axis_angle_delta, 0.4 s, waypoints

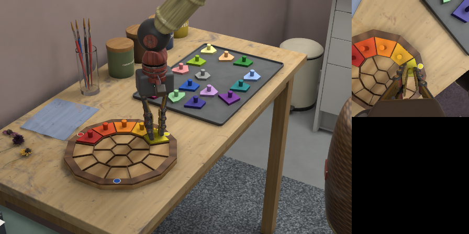R 663 20 896, 1 0 -100, -89 -46 -1, 16. Base. Camera 339 1233 1721, 18 -83 -53, -98 -21 0

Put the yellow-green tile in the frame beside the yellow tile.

position: 0.0 0.1 0.2; rotation: -0.24 -0.97 -0.02 0.1; gripper: 2.7
